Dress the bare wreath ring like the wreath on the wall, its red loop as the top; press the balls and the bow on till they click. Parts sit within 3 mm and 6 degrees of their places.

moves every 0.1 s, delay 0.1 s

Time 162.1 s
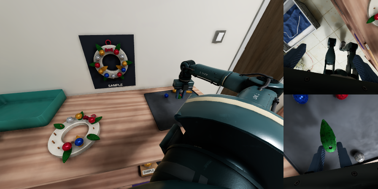C535 R565606385500600501600500508029e600548319 L407544240500600499565501576110e400503167 E450535

R448500480499481500500
R449500480500480500500
R450500479500480501500
R450500479499481501500
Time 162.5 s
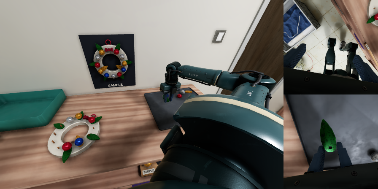C535 R544606376501600501593499536029e597547323 L407544240500600499565501576110e400503167 E450535

R449500479499481500500
R449501479500481500500
R449500479500481501500
R449500479500481501500
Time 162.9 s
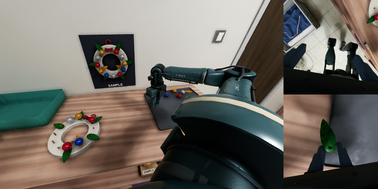C535 R522606368501600500580499560029e589545331 L407544240500600499565501576110e400503167 E450535

R449500479500480500500
R449500479500480500500e463495524
R450500479499481500500e460493522 Le500498500
R450500479499481500500e458493520
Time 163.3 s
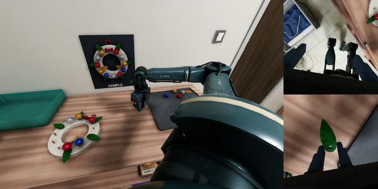C535 R501607359500600500559499581029e575545341 L407545240500600499565501576110e400504167 E450535

R450499480500481501500e456495517
R449499480500481501500
R449500479500480500500
R449500479500480500500
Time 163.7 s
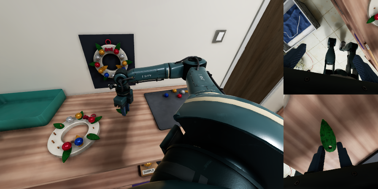C535 R479606350500600500535500594029e556541349 L407544240500600499565501576110e400503167 E450535

R450500479500481501500
R450500479500481501500
R450500479500481500500
R449500479500481500500
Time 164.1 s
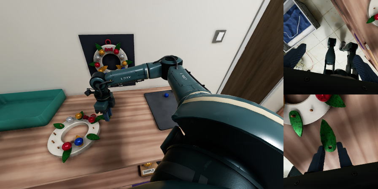C535 R458606341500600500506500600029e534541351 L407544240500600499565501576110e400503167 E450535

R449499479500481501500e448499490
R450500479500480501500e449497486
R450500479500480501500e451500483
R450500479500481501500
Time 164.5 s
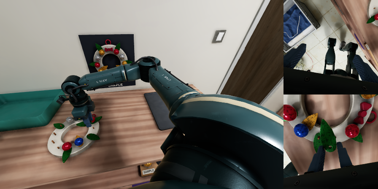C535 R437606332501600500478500597029e512540347 L407544240500600499565501576110e400503167 E450535

R450500479500481501500
R450501479500481500500
R450500479500481500500
R455501481501482501500
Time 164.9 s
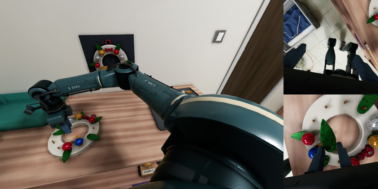C535 R418606325501600499455501589029e491543337 L407544240500600499565501576110e400503167 E450535

R461502485501484501500
R472504490500488501500
R481505493500492501500
R491504497
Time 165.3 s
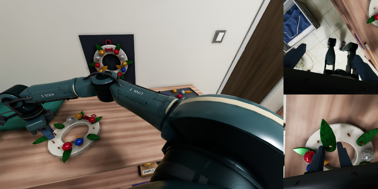C535 R401608318501600499434501575029e476545322 L407544240500600499565501576110e400503167 E450535

hold
R500500501500500500500
hold
hold
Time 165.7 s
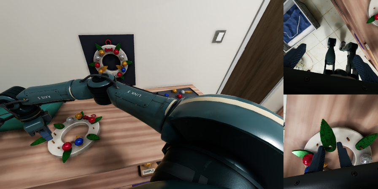C535 R399608317500600500433500574029e474546319 L407544240500600499565501576110e400503167 E450535

R500509501
R499518502500501500500
R499520501
R500515500
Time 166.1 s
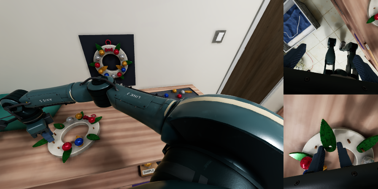C535 R399613317500600500433501575029e474548319 L407544240500600499565501576110e400503167 E450535

R500510500
R500508500
R500509500
R500510500
